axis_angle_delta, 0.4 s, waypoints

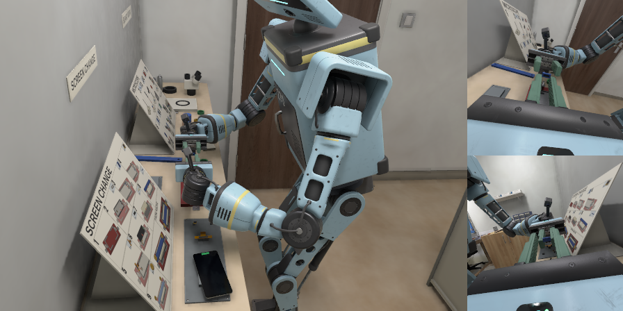R 394 -29 926, -1 98 20, 100 1 0, 31. L 394 0 909, 1 -100 -8, -100 -1 0, 16. Base. Camera 437 1093 1518, -14 -87 -48, -99 13 6

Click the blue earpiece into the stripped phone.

right position: -1.2 -7.2 0.4; rotation: -1.00 -0.03 0.06 13.0; gripper: 7.1
left position: -0.2 -1.2 -0.8; rotation: 1.00 0.02 0.00 10.4; gripper: 1.3
base: 0.0 0.0 0.0
